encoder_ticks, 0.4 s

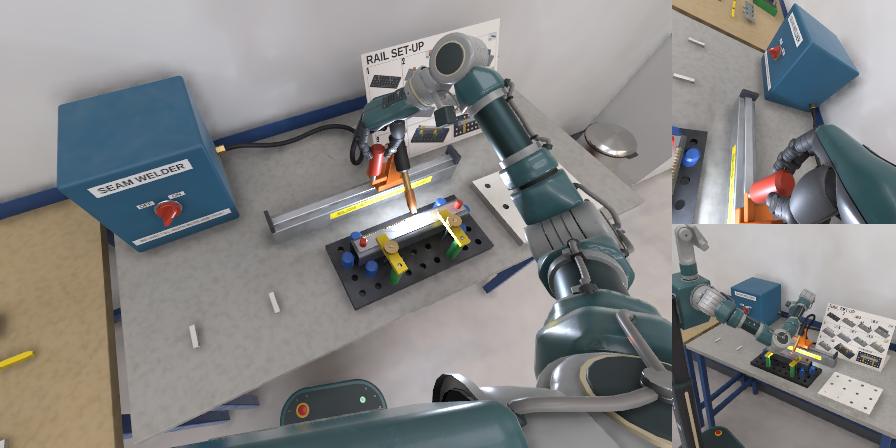R joints 44 39 -29 88 80 -87 -47, 564 -167 221, 0 -1 -100, 26 96 -1, 21, tips 16 28 124, 24 63 126, 7 66 126, -10 43 56, -22 42 51. Torso joints 845. Base. Head -9 59. Camera 122 -12 700, 50 -8 -86, -15 -99 0
2550,2489,1715,3049,2954,1055,1508,21,16,28,124,24,63,126,7,66,126,-10,43,56,-22,42,51,845,0,0,2048,1950,2723

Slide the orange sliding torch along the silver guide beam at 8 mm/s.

2551,2495,1719,3045,2956,1052,1503,6,18,45,120,21,49,121,6,50,119,-10,43,56,-21,41,51,845,0,0,2048,1950,2722
